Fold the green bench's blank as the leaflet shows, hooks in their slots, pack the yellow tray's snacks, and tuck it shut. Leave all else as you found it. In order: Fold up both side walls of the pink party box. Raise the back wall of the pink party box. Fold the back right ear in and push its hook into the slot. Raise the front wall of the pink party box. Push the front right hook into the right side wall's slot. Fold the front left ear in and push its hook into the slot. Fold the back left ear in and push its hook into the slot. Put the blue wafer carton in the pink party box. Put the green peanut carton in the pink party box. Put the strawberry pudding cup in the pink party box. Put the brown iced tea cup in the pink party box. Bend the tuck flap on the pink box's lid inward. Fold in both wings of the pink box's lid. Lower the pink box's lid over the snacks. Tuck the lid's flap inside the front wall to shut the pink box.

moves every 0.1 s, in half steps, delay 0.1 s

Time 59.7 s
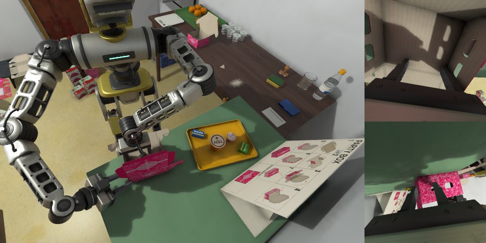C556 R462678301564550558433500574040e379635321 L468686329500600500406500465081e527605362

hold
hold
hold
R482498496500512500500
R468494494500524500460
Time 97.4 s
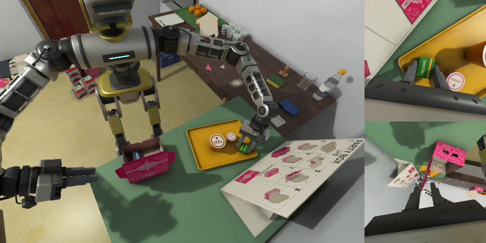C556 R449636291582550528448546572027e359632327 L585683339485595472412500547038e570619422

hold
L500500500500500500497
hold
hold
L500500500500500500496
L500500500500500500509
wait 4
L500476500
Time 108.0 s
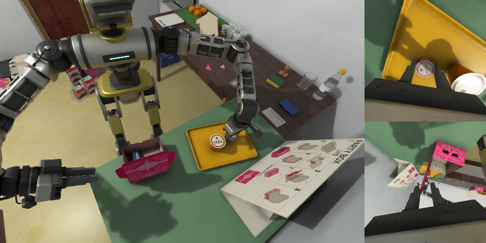C556 R449636291582550528448546572027e359632327 L571681351500600500414500449045e571616423

hold
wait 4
L500476500e502484501
L500450500
L500426500
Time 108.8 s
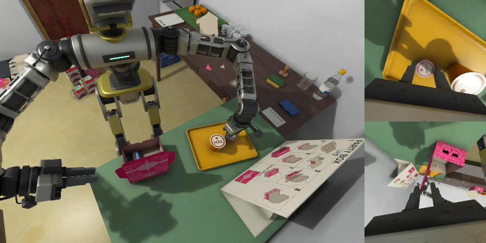C556 R449636291582550528448546572027e359632327 L571680351500600500414500449043e571615423

L498418499
L488436497500502500500
L471460496
L448480494502504501500
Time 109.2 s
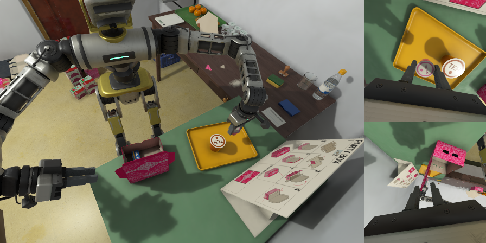C556 R449636291582550528448546572027e359632327 L570664351500600499414500449043e571611423

L426492488502506501500
L409496487500508500500
L398496487500510500500
L395496485500510500500e491488456
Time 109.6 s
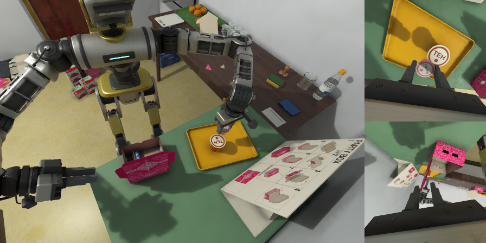C556 R449636291582550528448546572027e359632327 L557661349500600500412500452043e570610419

L395496485500508500500
L397496486500508500500
L397496486499510502500
L396496483499508502500
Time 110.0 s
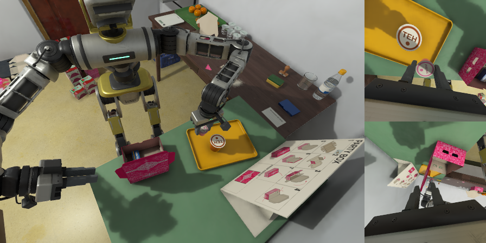C556 R449636291582550528448546572027e359632327 L532660346501600500409501459043e568608408

L395496479500506500500
L397498475502506501500e459488422
L400500470e449488420
L399500465e442492421
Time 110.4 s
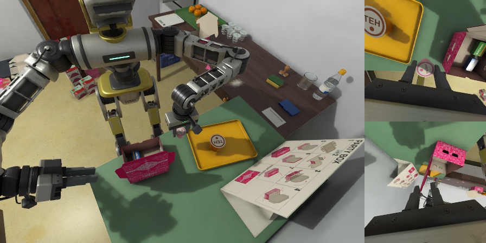C556 R449636291582550528448546572027e359632327 L511659342501600500407501464043e560607391

L402500464
L412502467
L427508471
L454524481
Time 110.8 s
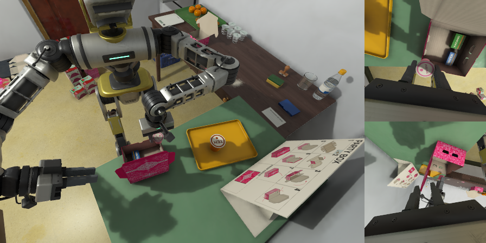C556 R449636291582550528448546572027e359632327 L488660334500600501407501464043e546606375

L477542492
L493558497
L500568500
L500566500e502526501
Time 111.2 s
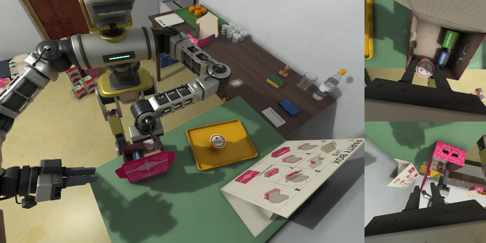C556 R449636291582550528448546572027e359632327 L481666331500600501407500464043e541611370

L500556500
L500540500
L502526501
L500514500
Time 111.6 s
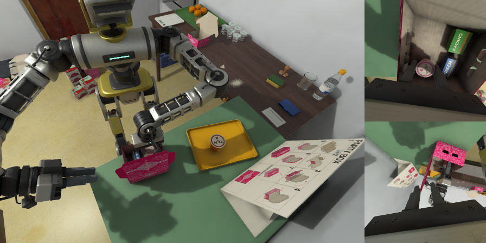C556 R449636291582550528448546572027e359632327 L481680331500600501407500465043e541616370

L500504500
hold
hold
L500502500500500500509
hold
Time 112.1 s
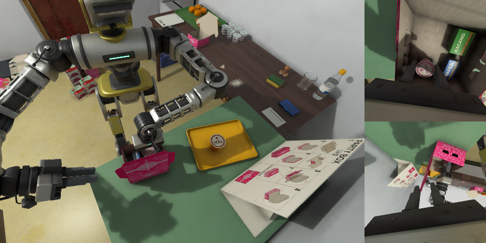C556 R449636291582550528448546572027e359632327 L481682331500600500407500465043e541617370

hold
hold
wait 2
L500486500
L500466500
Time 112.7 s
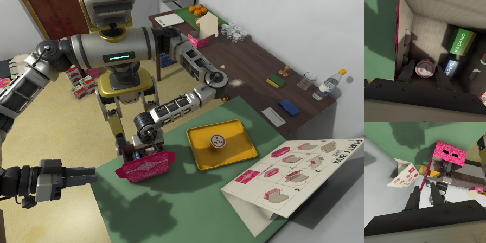C556 R449636291582550528448546572027e359632327 L481682331500600500407500465052e540617370

L500442500
L500424500
L506428501498500499500
L518450504
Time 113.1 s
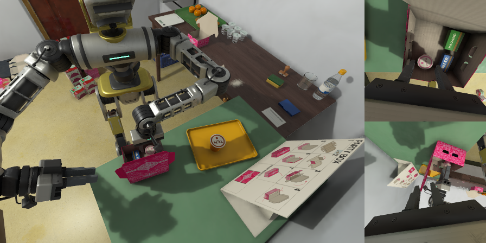C556 R449636291582550528448546572027e359632327 L481671331500600500407500464052e541612370

L538472508496500498500
L563488511491500496500e548484544
L584494514487500494530
L597494518487500494500
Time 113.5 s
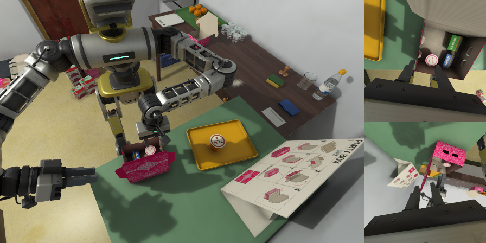C556 R449636291582550528448546572027e359632327 L489663333502600496407500465052e547607376

L602496518486498496500
L604498517486498496500
L604502512487496494500
L603508510488492492500e536504576
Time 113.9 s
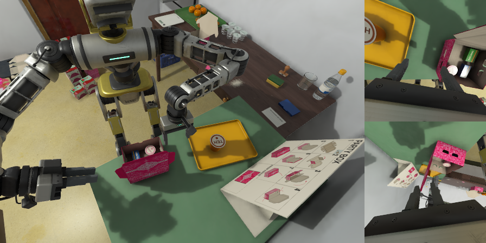C556 R449636291582550528448546572027e359632327 L511662336505599485407500464082e561608393

L604512508490488493500e529504572
L605514506489486495500e524508572
L604514503489486495500
L599514503490488493500
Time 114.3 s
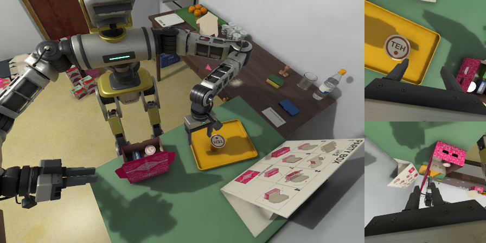C556 R449636291582550528448546572027e359632327 L534664338511597477410500456082e568609410

L582512504492490494500
L556508503495492498500
L530502501496496498500
hold
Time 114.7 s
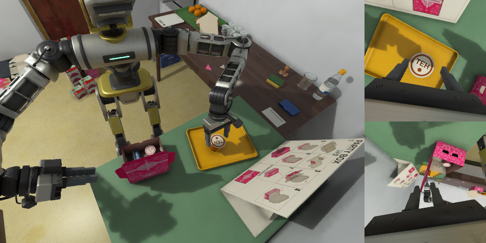C556 R449636291582550528448546572027e359632327 L552667339516595473414500450082e570612421

hold
hold
hold
L500516500
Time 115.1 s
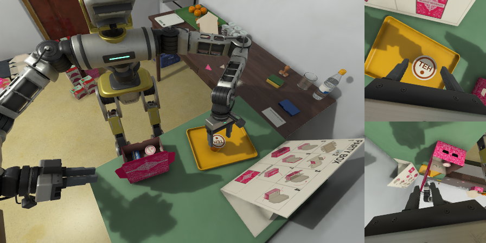C556 R449636291582550528448546572027e359632327 L553667339517595472414500449082e571612421

L502530501
L502534501
L501530498500498500500
L500518500
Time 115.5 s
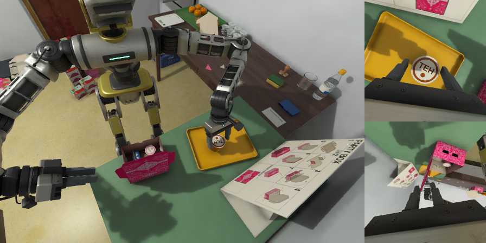C556 R449636291582550528448546572027e359632327 L554672339517595472414500449082e571613421

L500506500
hold
L500500500500500500497
L500500500500500500496
hold
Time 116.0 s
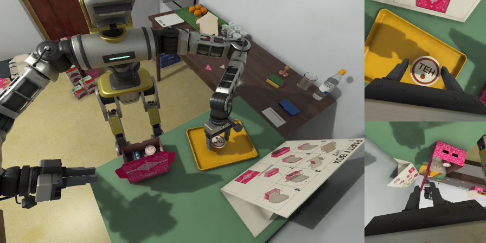C556 R449636291582550528448546572027e359632327 L554674339517595472414500448079e571614421

L500500500500500500497
hold
L500500500500500500497
hold
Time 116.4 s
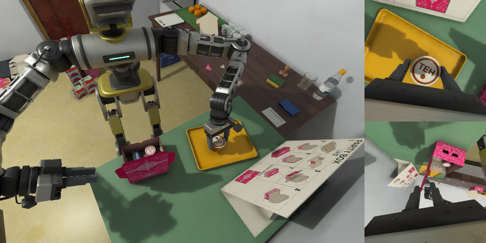C556 R449636291582550528448546572027e359632327 L554674339517595472414500448075e571614421

L500500500500500500497
hold
L500500500500500500497
hold
hold
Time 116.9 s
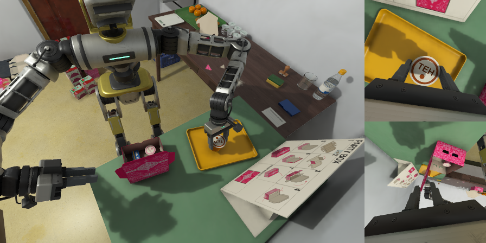C556 R449636291582550528448546572027e359632327 L554674339517595472414500448068e571614421

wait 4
L500478500
L498454499
Re500498500 L492440499500502500500e500476500
L484438497
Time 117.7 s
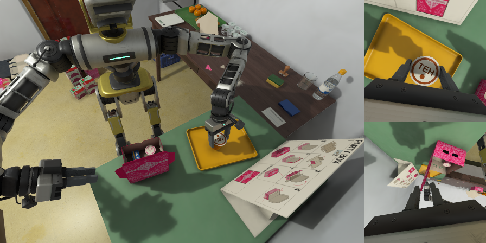C556 R449636291582550528448546572027e359632327 L553668339517595472414500449068e571613421

L466450493500504500500
L443466490500508500500
L422474484500512500500
L405476481500512500500
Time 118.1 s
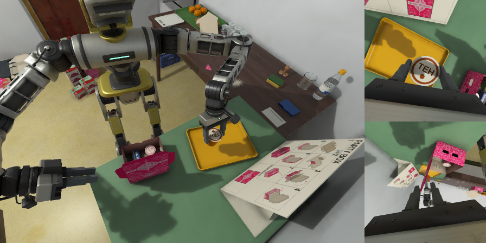C556 R449636291582550528448546572027e359632327 L544658337515595471412500453068e570609417

L399478480500512500500e479480431
L400480479500514500500e473478428
L402482475500512500500e467484423
L402486469500508500500e458488417
